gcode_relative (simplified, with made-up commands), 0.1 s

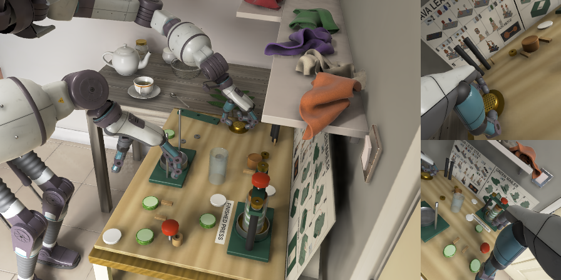R 639 -236 228, 0 0 -100, 96 28 0, 119, tips 21 -14 152, 30 130 154, 6 130 154. L 788 332 21, 2 0 -100, -100 6 -2, 30, tips 24 -24 134, 24 -93 136, 8 -54 93. Base. Camera 936 -907 841, -16 80 -58, 97 24 6

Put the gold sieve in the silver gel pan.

T2 G91 G1 X0.0 Y0.4 Z-2.2 A0.0 B0.0 C0.0 S29.7
